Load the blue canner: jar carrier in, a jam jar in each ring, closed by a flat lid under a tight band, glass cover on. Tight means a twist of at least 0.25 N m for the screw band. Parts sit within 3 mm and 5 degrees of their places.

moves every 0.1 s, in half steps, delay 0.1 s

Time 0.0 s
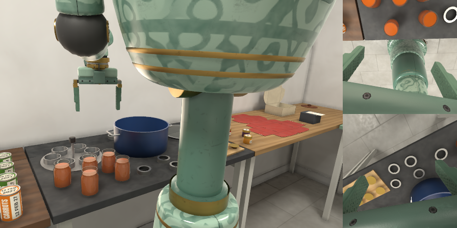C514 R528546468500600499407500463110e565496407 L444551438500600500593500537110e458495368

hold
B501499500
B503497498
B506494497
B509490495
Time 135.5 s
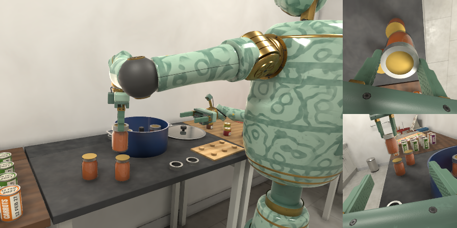C514 R521574517419501442442501581090e634569526 L463569461498600499540500408057e480520394

R499500497 L594486598500402500500
R486500488 L596488599500404500500
R467498476 L597488597501406498500
R440498456499498502500 L592488593501414498500
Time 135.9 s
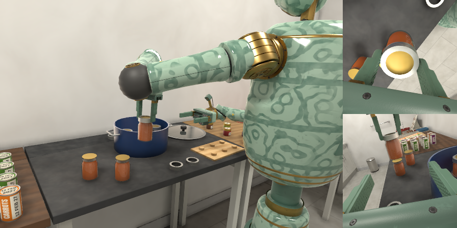C514 R519575516419501442442501581090e631569525 L483567483499600497591500458057e477522416

R422498438 L589488590503424499500
R430498444 L570490572503440499500
R449498460 L551492551501454498500
R469500475 L533492531501474498500
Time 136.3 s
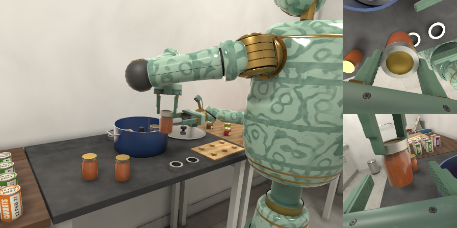C514 R504574504420500440440501580090e617567519 L500566500500600497600500508057e479519435

R484500485 L518494518
R492498493 L508496507
L504498502
hold
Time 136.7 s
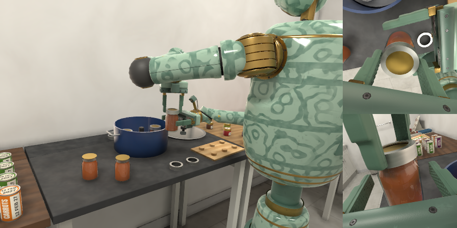C514 R500574502419500441441501581090e615566517 L504565504501600498599499516057e479519437

hold
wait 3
L499498497
hold
hold
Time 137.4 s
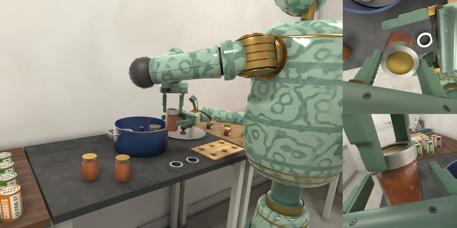C514 R500574502419501441441501581090e615566517 L504565504501600498599499515057e479519437

L503496499
hold
R502500501500498500460
R503500499500498500460
R501498498500500500460
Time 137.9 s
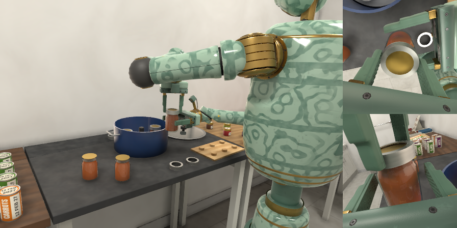C514 R501575502420501440440501580057e614566518 L504565504501600498599499515057e479519437

R500498500500500500490
R500498500500500500490 L503498499500510500500
R500498500500500500490 L503498499500534500500e504516502
L503498499500564500500
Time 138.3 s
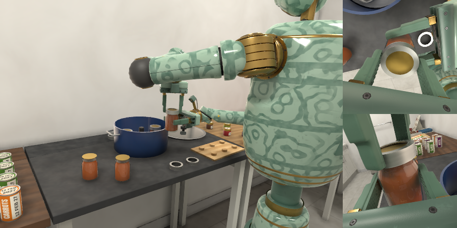C514 R500574502420501440440501580057e614566518 L504565504500600498600500504057e480520437

L503500499500586500500
L503498499500598500500
L503498499500602500500e511530505
L503500499500604500500
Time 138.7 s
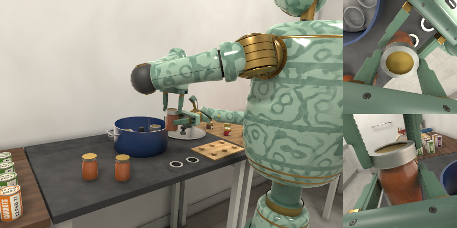C514 R501574502420501440440501580057e614566518 L504565504499600498579500439057e481525438

L503500499500604500500
L503500499498604499500
L503500499498604499500
L503500499498604499500e506516500
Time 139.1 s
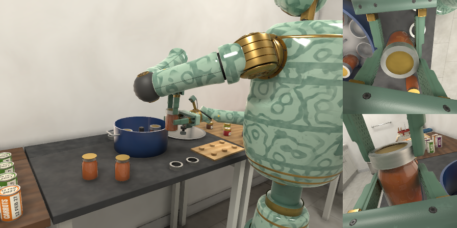C514 R501574502420500440440501580057e614566518 L504565504498600500513500401057e483531438

R501498498 L503498499500602500500e502506496
L503498499500602500500e500500496
R501498498502500501500 L503498499498604499500e501502498
L503500499498604499500e501506498
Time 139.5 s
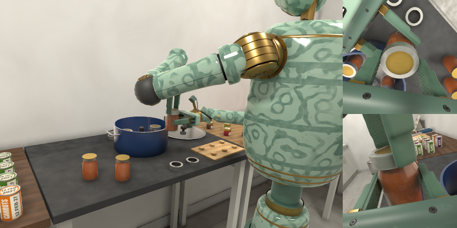C514 R501574502420500440440501580057e615566517 L504565504498600501439500421057e484532437

L503500499500602500500e501504498
L501498498500602500500e501502498
L501498498500602500500e501502498
L503500499500604500500e501502498
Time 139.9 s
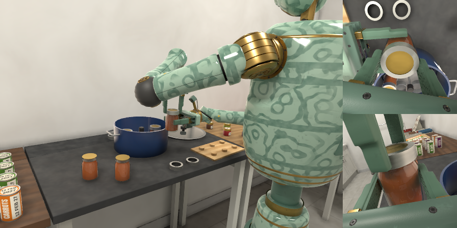C514 R501574502420500440440501580057e615566518 L504566504500600502401500486057e484533437

L503498499500602500500e500502500
L503498499498598499500e500500500
L503498499498592499500
L503498499500570500500
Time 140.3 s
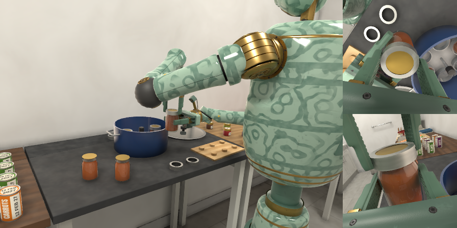C514 R501574502419500441441501581057e615566517 L504566504501600502417500555058e485534437

L503498499500536500500
hold
L503498499
hold
R501498498500498500533
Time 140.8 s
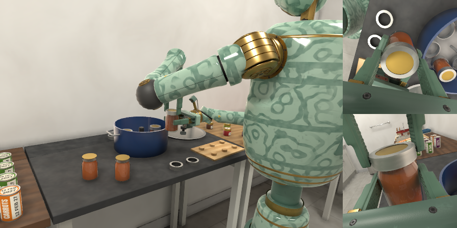C514 R501575502419501441441500581057e615566517 L504566504501600502425499567058e485535437

hold
L501496498500502500500
L500496500
R509498504 L500496500500500500500
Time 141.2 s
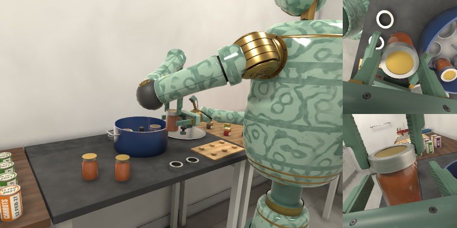C514 R500574502419501441441500581090e615566517 L504566503501600502427500568058e485535437

R524498516
R547500534
R574500552
R596500562500500500500 L494496504500494500500
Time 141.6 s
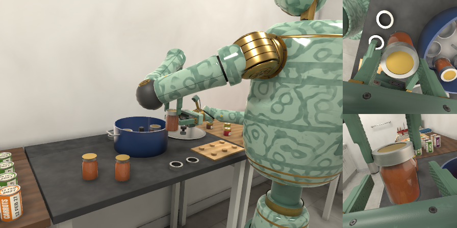C514 R508574507419501441441500581090e624568522 L504566503501600502427500568058e485535437

R606500564501502498500 L476496512500484500500
R595500554501502498500 L451494525500472500500
R571500537501500498500 L423490542500458500500
R547498523501500498500 L404492552500448500500
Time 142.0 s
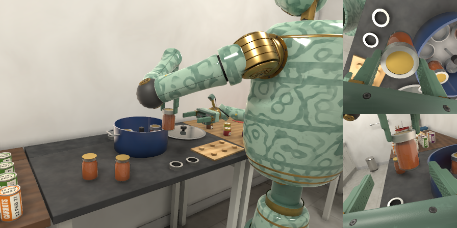C514 R528575520418503442442500582090e643570528 L496565508502600501417501556058e485533440

R529500514 L391496557499442502500
R515500506500500500500 L401508553501440503500
R506498500 L423530540501438503500
L452556524499440502500
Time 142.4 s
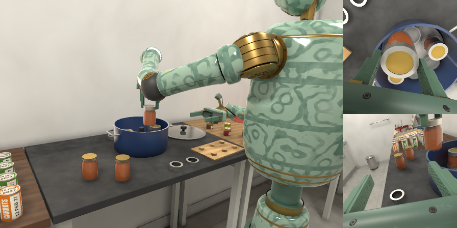C514 R534575523418504443443501582090e647569529 L474567519501600501401501515058e489531451

L479582509500444500500
L496590500502454501500
L501572498501466503500
L503548499499478502500
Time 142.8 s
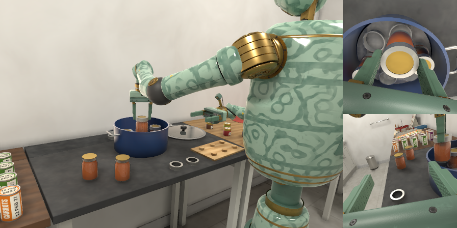C514 R534574523418504442442501582090e647569529 L470584521501600501403501477058e493537452

R503500499 L504528502
L503514499
L501504498
hold
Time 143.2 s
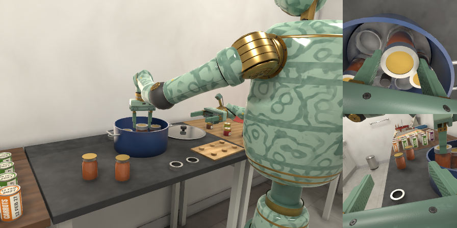C514 R534575523418504442442501582090e647569529 L470590521500600501404500471058e494539453

hold
hold
hold
L501518498504500500500
L501540498506500500500
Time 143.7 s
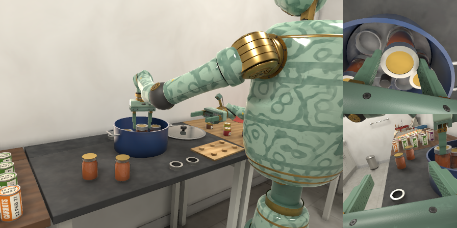C514 R534575523418504442442501582090e647569529 L470592522500600502404501471058e494540452

L499542497
L501530498
L503518499
L503508499
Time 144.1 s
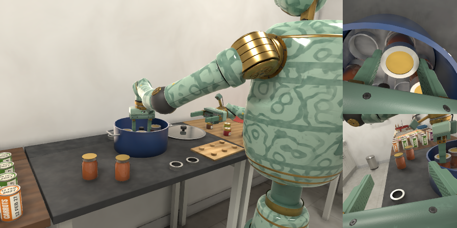C514 R534575523418504442442501582090e647569529 L470600521500600504404501471058e496542452

L501502498
hold
hold
L500500500500500500512
hold
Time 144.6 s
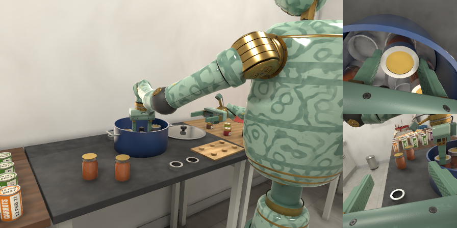C514 R534575523418504442442501582090e647569529 L470600521500600504404501471069e496542452

hold
hold
L501488498
L501470498
L503444497500492500500
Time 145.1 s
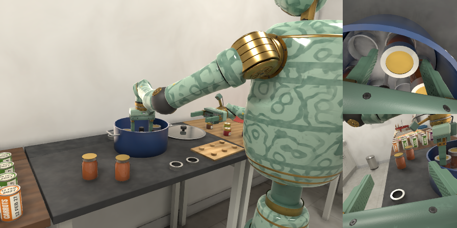C514 R534575523418504442442501582090e647569529 L470599521500600504404501471070e495542451

L510420491500480500500
L525416480498462499500
L544432466498438499500
L566462449498424499500
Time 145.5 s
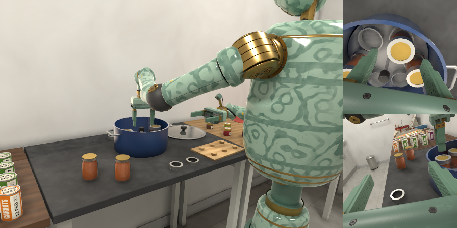C514 R534575523418503442442501582090e647569529 L474583518499600503413501451070e490539446

L585496433497420497500
L595520426497418497500e487516432
L596540427497420497500
L592556432498420495500
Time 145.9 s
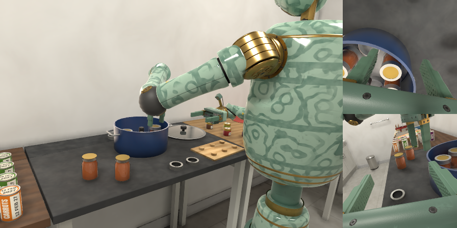C514 R534575522418504442442501582090e647569529 L492583504497600502456500410070e487542431

L586572438500418496500
L570588449499418497500
L550598462499420497500e533550466
L531590478500428496500
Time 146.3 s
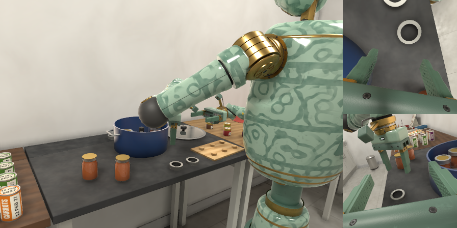C514 R534575522418504442442501582090e647569529 L508600492498600500516500401070e491550422

L515570489502438496500
L504544495500458500500
L503526499500482500500
L500514500
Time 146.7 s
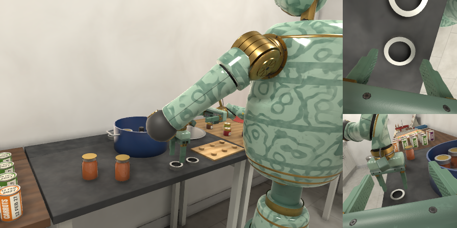C514 R534575522418504442442501582090e647569529 L511613490500600500553500415070e496555420

L500504500
hold
hold
L500520500
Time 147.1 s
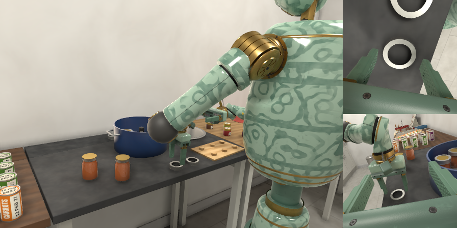C514 R534575522418504442442501582090e647569529 L511615490500600500553500415070e496556420

L500538500
L502534501
L502520501
hold
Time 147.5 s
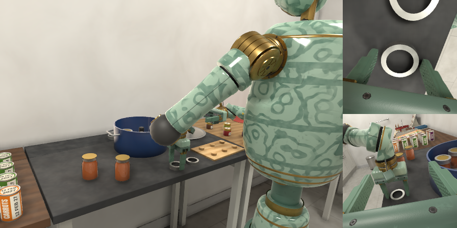C514 R534575522418504442442501582090e647569529 L511621490500600500553500415070e498558420

hold
hold
L501500498500500500460
L501500498500500500460
L500498500500500500460
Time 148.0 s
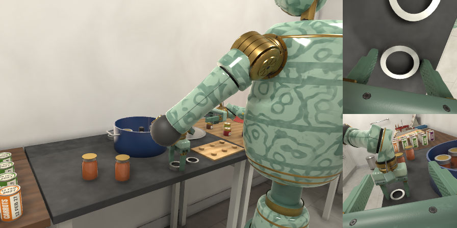C514 R534575523418504442442501582090e647569529 L511622490500600500553500415058e498558420

L500498500500500500490
L500488500500496500490
L500470500500488500490
L490450494500464500500
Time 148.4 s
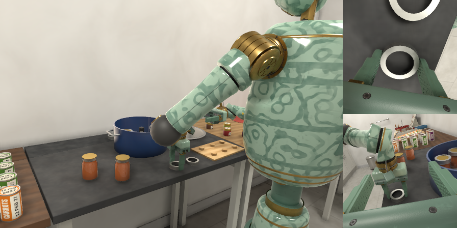C514 R534575523418504442442501582090e647569529 L511620490500600500555500417058e497557420

L474432483500430500500
L455426473500408500500
L436428461500400500500
L422436453499398497500e465448449
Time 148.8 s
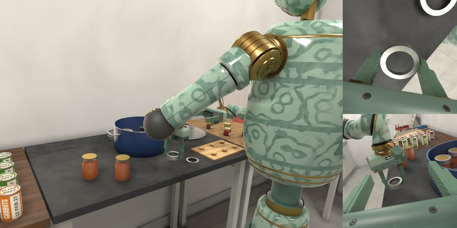C514 R534575523418503442442501582090e647569529 L504605486499600500591501457058e490548413

L414444450499400497500e470448447
L411450447500400500500e474444446
L411454447499398502500
L410460446500398500500
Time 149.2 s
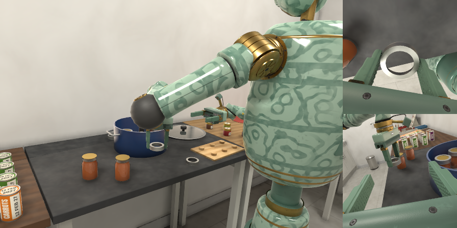C514 R534575523418504442442501582090e647570529 L485593475500600500595500532058e484536401

L408464445500400500500
L413474449500400500500
L423490456500400500500
L444508467500408500500
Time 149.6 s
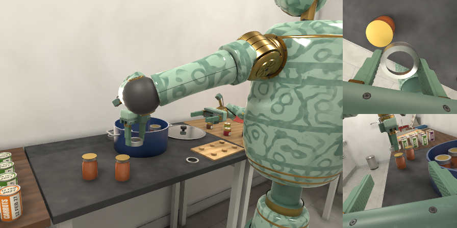C514 R534575522418504442442501582090e647570529 L466587464500600500545500589058e482526393

L469524481499422502500
L489530491499448502500
L497524497500476500500
L500514500
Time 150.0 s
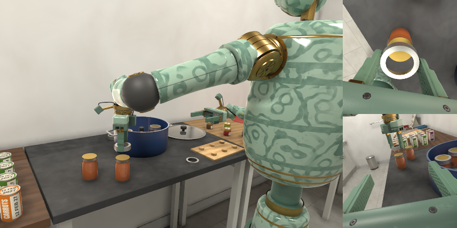C514 R534575523418504442442501582090e647570529 L459592460500600500497500600058e483527393

hold
hold
hold
L503522499
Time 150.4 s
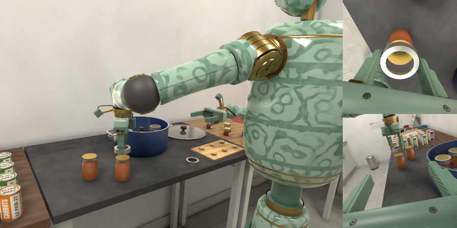C514 R534575522418504442442501582090e647570529 L459593460500600500496500600058e483527393

L503544499
L502540501
L500522500
L502510501
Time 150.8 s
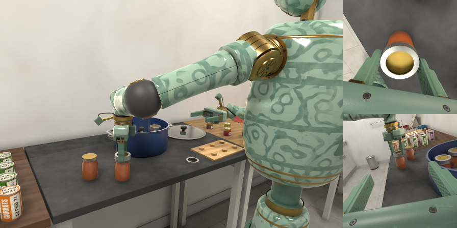C514 R534575523418504442442501582090e647570529 L460601460501600500496500600058e484531394

hold
hold
hold
L500502500500528500500
L500504500500560500500
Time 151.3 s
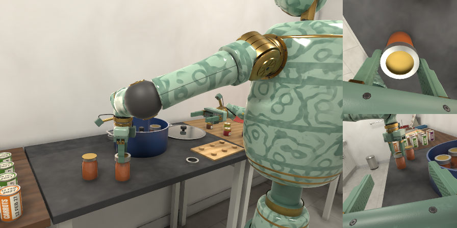C514 R534575522418504442442501582090e647570529 L460601460500600500499500600058e484531394

L501504498500584500500
L501506498500602500500
L501506498500610500500e506514500
L501506498500612500500
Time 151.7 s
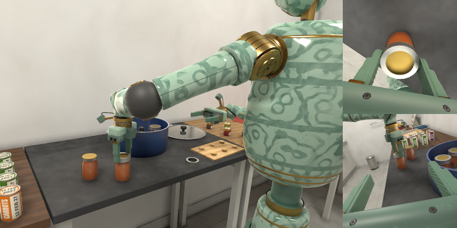C514 R534575523418503442442501582090e647569529 L460601460500600500561500579058e484532394

L501506498500612500500
L499506497500612500500
L499506497500612500500
L499506497499612502500
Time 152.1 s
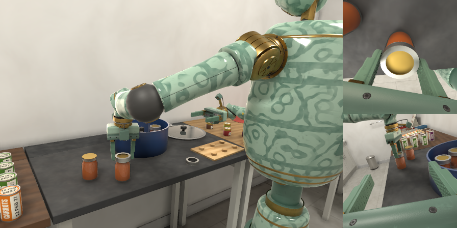C514 R534575523418503442442501582090e647569529 L460601460500600500600500507058e485533394

L498506499499612502500
L498506499499612502500
L498506499499612502500
L498506499499612502500
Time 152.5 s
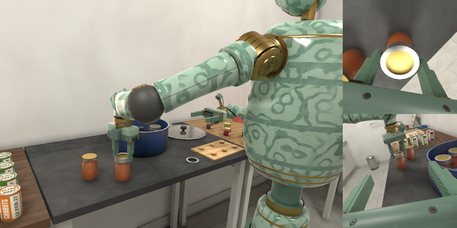C514 R534575522418503442442501582090e647569529 L460602460500600500572500431058e485534394

L498506499499612502500
L498506499500612500500
L498506499500612500500
L500506500500612500500
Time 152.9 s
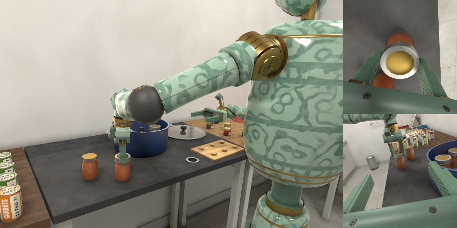C514 R534574522418503442442501582090e647569529 L459602460500600500497500400058e485534394

L500506500500612500500
L499506502500610500500
L499506502500602500500
L502506501500590500500
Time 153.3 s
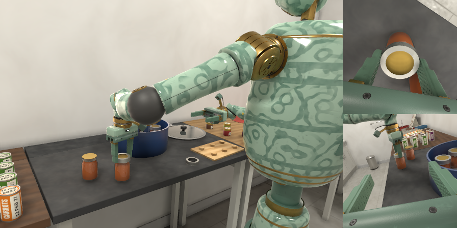C514 R534574522418504442442501582090e647569529 L459602460500600500424500434058e486535394

L502506501500554500500e504510500
L502506501500520500500
hold
hold
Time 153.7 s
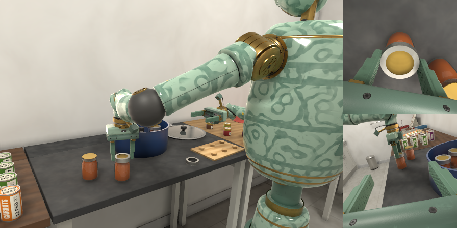C514 R534575522418503442442501582090e647570529 L459602460500600500407500463058e486536394

L503486499500492500500
L504466502500476500500
L511446511500442500500
L522436520500412500500
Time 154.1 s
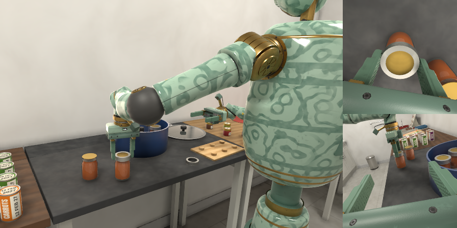C514 R534575523418504442442501582090e647570529 L460598461500600500414500450058e485533394

L536434534500398500500
L546440547500396500500
L555446555500396500500
L559452556500396500500
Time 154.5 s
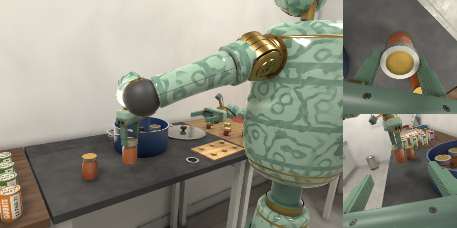C514 R534575522418504442442501582090e647570529 L468585469500600500472500404058e482529399

L560458559502394501500
R498498499 L562462560503396499500
R482498491 L564466560501396498500
R461498480499498502500 L564466560501394498500
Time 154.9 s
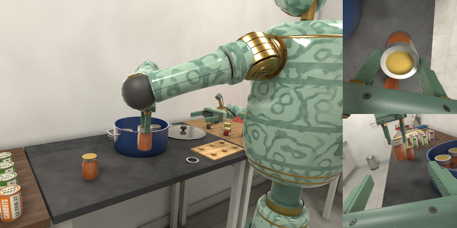C514 R533574522418504442442501582090e645570529 L481576482500600500549500413058e479527412

R431498463498498504500 L562466560500394500500
R406498449498498504500 L562468560500394500500
R398498437499498502500 L555470555503394499500e501480567
R404500433 L550472548503398499500
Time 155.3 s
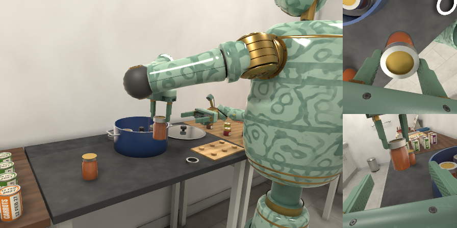C514 R517574513420501441441500580090e627569524 L495570495500600499596500473058e478523427

R424500443 L541478536501408498500
R449498460 L530484527500424500500
R470500477 L520488519502456501500
R484500487 L514490512502486501500
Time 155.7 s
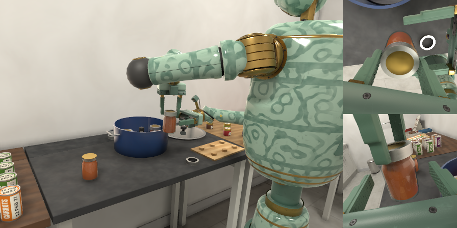C514 R502574503420501440440500580090e615566518 L503566503500600499594500535058e479518435

R492498493500500500500 L509492506
hold
hold
hold
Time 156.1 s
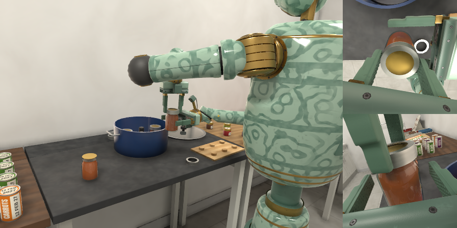C514 R500574502420501440440500580090e614566518 L504565504500600500593500537058e479517436

hold
R500500500500500500460
R500500500500500500460
R501498498500500500460
R503498499500500500490
